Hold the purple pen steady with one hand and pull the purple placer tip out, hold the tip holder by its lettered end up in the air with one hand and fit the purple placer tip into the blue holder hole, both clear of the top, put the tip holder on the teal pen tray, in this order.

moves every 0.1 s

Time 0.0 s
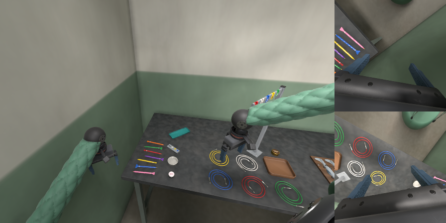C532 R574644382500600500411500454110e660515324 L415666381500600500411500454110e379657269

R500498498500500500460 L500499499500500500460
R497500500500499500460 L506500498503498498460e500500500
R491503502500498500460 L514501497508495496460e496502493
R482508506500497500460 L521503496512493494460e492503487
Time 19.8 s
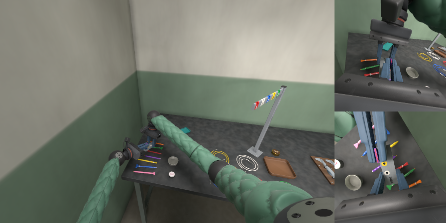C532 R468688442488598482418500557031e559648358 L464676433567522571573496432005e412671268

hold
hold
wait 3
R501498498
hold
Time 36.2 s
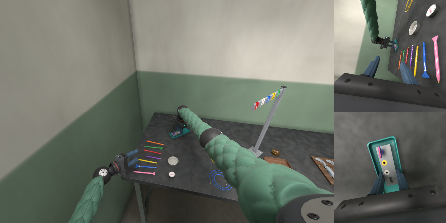C532 R522708498492600495451500587031e549618379 L452674410568513572493599489056e401678244

hold
hold
R500496495500500500510
R500496495500500500505
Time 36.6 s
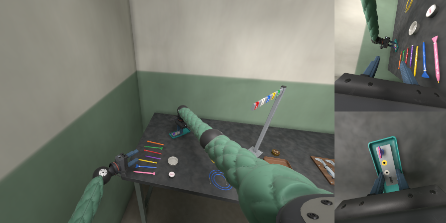C532 R522708499492600495451500587031e548618380 L452674410568513572493599489056e401678244

hold
hold
hold
R500491495
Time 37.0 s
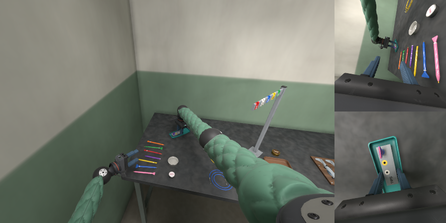C532 R522708499492600495451500587036e548618380 L452674410568513572493599489056e401678244

R500486495
R500478495
R500472494
R499465492e511498500
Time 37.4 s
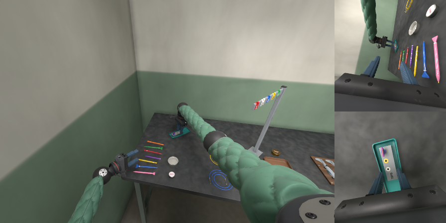C532 R522702498492600496451500587036e555621378 L452674410568513572493599489056e401678244

R500460489e516499500
R500460489500500500500e512497500
R499463490500500500524
R498473493
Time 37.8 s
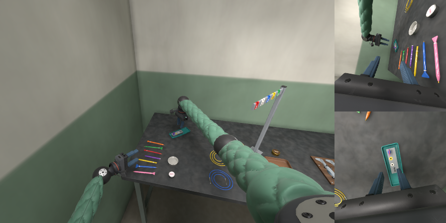C532 R522684494493600496451500587036e566623375 L452674410568513572493599489056e400678244

R498482495
R499491496
hold
hold
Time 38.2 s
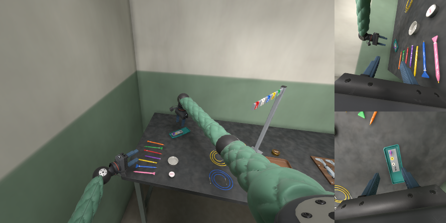C532 R521680493493600496451500587060e567623375 L452674410568513572493599489056e401678244

hold
hold
R500498498
hold
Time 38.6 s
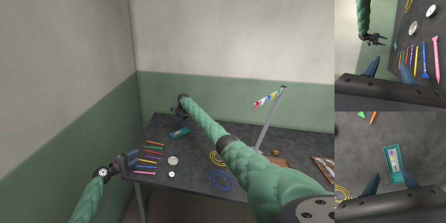C532 R521680493493600496451500587060e567623375 L452674410568513572493599489056e401678244

hold
hold
